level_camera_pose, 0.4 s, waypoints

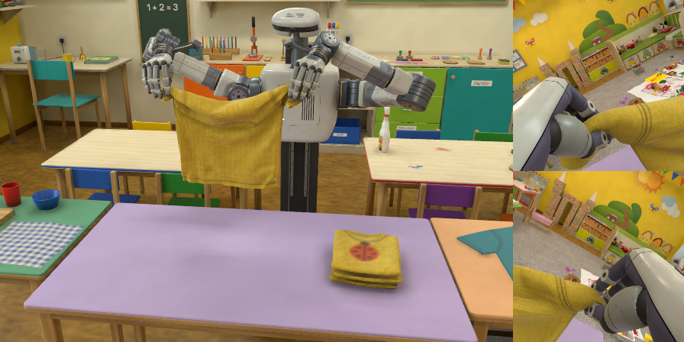R -262 309 1396, 10 85 -51, -11 -50 -86, 0, tips 17 37 124, 23 53 126, 2 48 126, -12 47 122, -28 49 109. L 98 306 1347, -36 83 -42, 19 51 84, 0, tips 14 -39 125, 20 -51 126, 5 -50 126, -12 -46 122, -28 -49 110. Camera 752, 0 37 93, 100 1 0
R435577599510585449489450414000t500500500i500500500m500500500r500500500l500500500 L524576587464583458519551584000t500500500i500500500m500500500r500500500l500500500

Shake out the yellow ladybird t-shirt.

R436555607507568427491427432000t502530486i496482492m503492496l500501501 L526554595459566437515573567000t505468484i499519491m500511494l500499500
